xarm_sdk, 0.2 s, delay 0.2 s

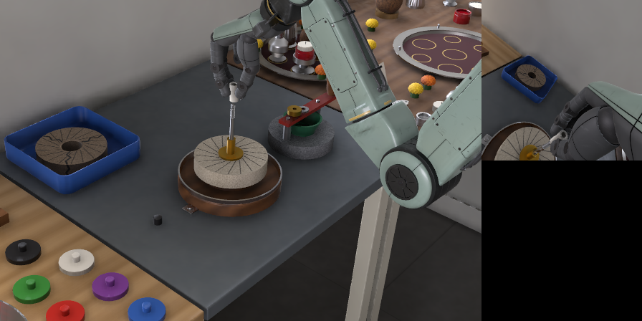R 246 -525 215, 0 -1 -100, 33 -94 1, 5, tips 19 43 148, 31 66 150, 8 68 149, -14 52 67. Base. Camera 871 519 854, -44 -71 -55, -86 50 4
arm.set_servo_cartesian([245.9, -524.6, 214.8, 179.6, 0.0, 19.3])
arm.set_gripper_position(36)
arm.move_thumb(19.3, 43.0, 148.1)
arm.move_index(30.6, 65.9, 150.0)
arm.move_middle(8.2, 68.1, 149.4)
arm.move_ring(-13.7, 52.2, 67.0)
base.move(0.0, 0.0, 0.0)

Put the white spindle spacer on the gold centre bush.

arm.set_servo_cartesian([246.7, -524.1, 205.3, 178.0, -0.1, 19.3])
arm.set_gripper_position(0)
arm.move_thumb(20.4, 53.3, 145.1)
arm.move_index(29.3, 59.9, 147.9)
arm.move_middle(7.9, 64.1, 147.8)
arm.move_ring(-13.7, 52.2, 66.9)
base.move(0.1, 0.0, 0.0)
